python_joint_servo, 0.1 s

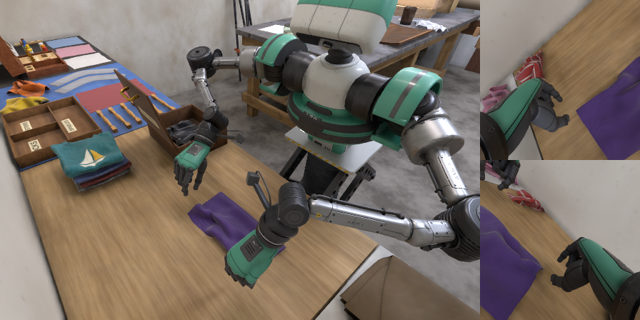R joints 85 68 -94 133 23 -53 71, 487 -133 76, 30 8 -95, 90 30 31, 17, tips 15 24 124, 15 69 125, 6 43 74, -10 40 66, -22 39 59. L joints 72 52 -62 106 65 -76 42, 530 157 83, -22 -9 -97, -96 18 20, 19, tips 15 -23 124, 16 -70 125, 6 -44 74, -10 -40 66, -21 -39 59. Torso joints 224. Base. Camera 749 384 641, -51 -59 -63, -75 66 0
right.servo_j([1.479, 1.184, -1.639, 2.328, 0.396, -0.918, 1.234])
right.gripper.move(0.017)
right.move_thumb(0.015, 0.024, 0.124)
right.move_index(0.015, 0.069, 0.125)
right.move_middle(0.006, 0.043, 0.074)
right.move_ring(-0.010, 0.040, 0.066)
right.move_little(-0.022, 0.039, 0.059)
left.servo_j([1.255, 0.899, -1.090, 1.843, 1.133, -1.329, 0.728])
left.gripper.move(0.019)
left.move_thumb(0.015, -0.023, 0.124)
left.move_index(0.016, -0.070, 0.125)
left.move_middle(0.006, -0.044, 0.074)
left.move_ring(-0.010, -0.040, 0.066)
left.move_little(-0.021, -0.039, 0.059)
torso.move(0.224)
base.move(0.000, 0.000, 0.000)

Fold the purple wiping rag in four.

right.servo_j([1.520, 1.177, -1.625, 2.325, 0.508, -0.922, 1.162])
right.gripper.move(0.018)
right.move_thumb(0.015, 0.023, 0.124)
right.move_index(0.015, 0.070, 0.125)
left.servo_j([1.256, 0.927, -1.073, 1.863, 1.132, -1.315, 0.720])
left.gripper.move(0.020)
left.move_index(0.015, -0.072, 0.125)
left.move_middle(0.006, -0.044, 0.075)
